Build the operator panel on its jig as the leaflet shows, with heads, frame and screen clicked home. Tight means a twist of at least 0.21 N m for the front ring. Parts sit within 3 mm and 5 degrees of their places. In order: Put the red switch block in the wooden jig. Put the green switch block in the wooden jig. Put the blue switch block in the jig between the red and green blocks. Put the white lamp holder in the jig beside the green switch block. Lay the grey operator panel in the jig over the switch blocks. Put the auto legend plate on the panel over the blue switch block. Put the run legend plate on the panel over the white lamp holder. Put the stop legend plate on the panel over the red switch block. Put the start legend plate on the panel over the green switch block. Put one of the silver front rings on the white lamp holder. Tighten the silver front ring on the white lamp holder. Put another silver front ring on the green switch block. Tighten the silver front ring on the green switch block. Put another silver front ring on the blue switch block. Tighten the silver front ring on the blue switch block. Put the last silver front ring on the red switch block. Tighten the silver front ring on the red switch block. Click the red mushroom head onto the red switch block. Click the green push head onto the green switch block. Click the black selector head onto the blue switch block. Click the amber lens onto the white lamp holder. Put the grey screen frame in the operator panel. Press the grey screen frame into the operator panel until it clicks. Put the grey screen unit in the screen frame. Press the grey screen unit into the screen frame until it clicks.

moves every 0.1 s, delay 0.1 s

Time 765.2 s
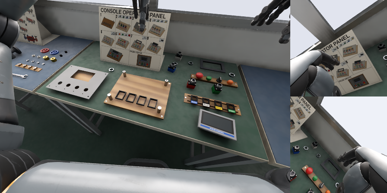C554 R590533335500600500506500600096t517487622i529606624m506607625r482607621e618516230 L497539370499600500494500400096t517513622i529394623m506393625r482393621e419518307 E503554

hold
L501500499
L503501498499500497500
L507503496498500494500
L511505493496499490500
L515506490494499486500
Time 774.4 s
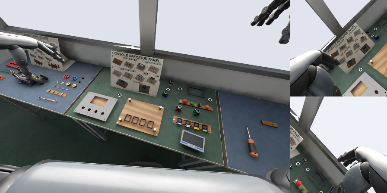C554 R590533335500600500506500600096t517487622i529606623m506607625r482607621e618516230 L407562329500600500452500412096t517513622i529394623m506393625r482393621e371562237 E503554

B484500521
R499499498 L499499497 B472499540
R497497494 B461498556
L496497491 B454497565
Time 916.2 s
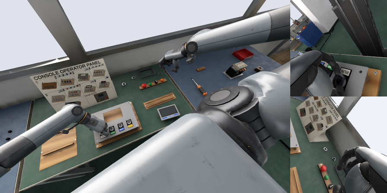C558 R531606362500600500415500553019t517522608i526570609m506544575r487540566e597509292 L435664291502600500408502538012t517474608i526435609m506455564r486457557e384579227 E467557

L501498500499542500500t500501500i500499500
L500499500499500500500t500502499i500499499e500497503
R499499499 L499499501500461501500t500502500i500499499
L497499500500445501500t500503500i500499499
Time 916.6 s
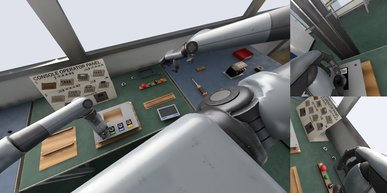C558 R531607362499600500415500553019t517522608i526570609m506544575r487540566e596509291 L435664291501600499421502562015t517476607i526432609m506455564r486457557e387580237 E467557

L497500500500443500500t500503500i500498499
L497501500500442500500t500502500e487494450
L498500501501444501500i500499500
L498500501501449501500
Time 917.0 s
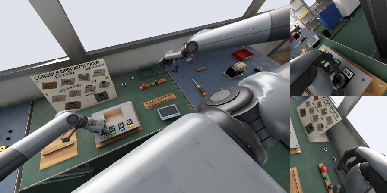C557 R531606362500600500415500553019t517522608i526570609m506544575r487540566e597509292 L434663292501600499402501482020t517479608i526429609m506455564r486457557e382578219 E467557

L499500499501454500500
L500499499502467499500
L501499499502484499500i500501500
hold
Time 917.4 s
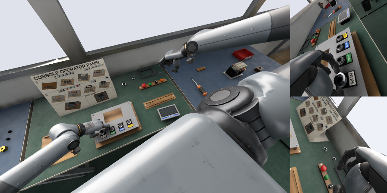C558 R531606362499600500415500553019t517522608i526570609m506544575r487540566e597509292 L433663292502600501427502432020t517479608i526429609m506455564r486457557e381579202 E467557

L501500501
hold
hold
L500501499500483500500i500499500m500501504r500502504e512518480
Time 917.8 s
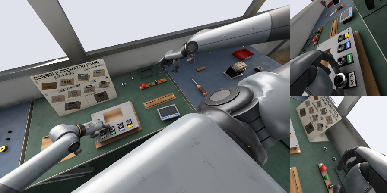C558 R531606362499600500415500553019t517522608i526570609m506544575r487540566e597509291 L434663292502600501428502431019t517479608i526430609m506455564r486457557e382579201 E467557

L501501499500465501500t500499500m500502507r500502506
L502501497500456501500m500501508r500502507
L502500498501449501500m500500506r500501505
L500500498501444501500m500499504r500500504
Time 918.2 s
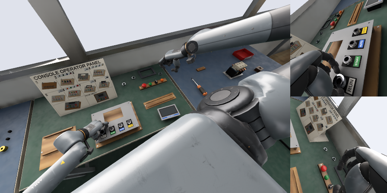C558 R531606362500600500415500553019t517522608i526570609m506544575r487540566e597509292 L434663292501600501471501404018t517478608i526429609m506457572r487460564e392592189 E467557

L499500497501442502500r500500502
L499500497500442502500t501496500i500504500
L500500498500442502500t501495500i500505500m500500501
L500500498500460502500i499505500
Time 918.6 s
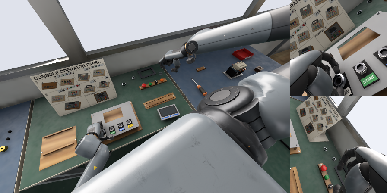C558 R531606362500600500415500553019t517522608i526570609m506544575r487540566e597509292 L433663290500600501554501416016t517476608i526431609m506456574r487460566e425613179 E467557

L500500500500504501500t500501499i500501499
L499501502500541501500t501494497i500508496m500500498r500500498e447481487
L498501502500555500500t502486495i499514493m500500497r500500497
L498500502500557499500t502482493i499516492m500500497r500500497
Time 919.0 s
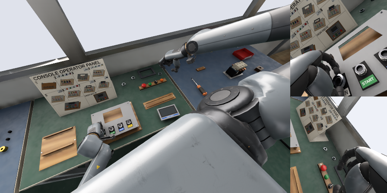C558 R530606362499600500415500553019t517522608i526570609m506544575r487540566e597509291 L433663291499600501538502408013t517474607i526434608m506456574r487460565e428614179 E467557

L500500503500557499500t502483494m500500497r500500497e417451520
L501500504500555499500t503482493i499517492m500500497r500500497
L499500503499549498500m500500497r500500497
L499500503499544498500m500500497r500500497
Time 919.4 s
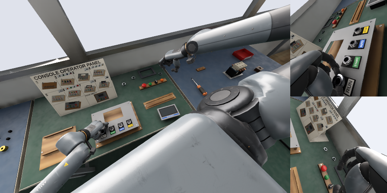C557 R531606362499600500415500553019t517522608i526570609m506544575r487540566e597509292 L434663292500600502458502409012t516474607i526435608m506456570r487460561e395595187 E467557

L499499503499542499500
L499500503499543499500t503483493i499516492m500500497r500499498e480469549
L500500503499543499500i499515493m500500497r500499498
L501499502499548498500t503484494m500500497
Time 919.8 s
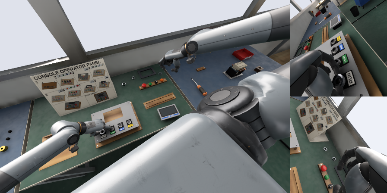C558 R531606362500600500415500553019t517522608i526570609m506544575r487540566e597509292 L434663292501600501412501452012t517474607i526435608m506456566r487459558e380577208 E467557

L502499502499555498500t503485494i499514493m500499498r500499499
L502499502499557499500i499514493
L502499501499558499500t502486494r500499499
L502499500499558499500i499513494e519501550
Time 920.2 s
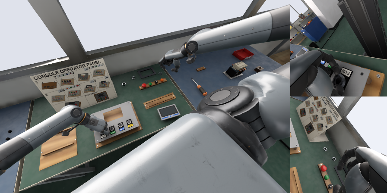C558 R531606362500600500415500553019t517522608i526570609m506544575r487540566e597509291 L435663292502600500402502520012t517474608i526434609m506455564r487458557e383577226 E467557

L501498500499555500500
L501498500500536500500t502487495
L500499501500514500500
Li499513494
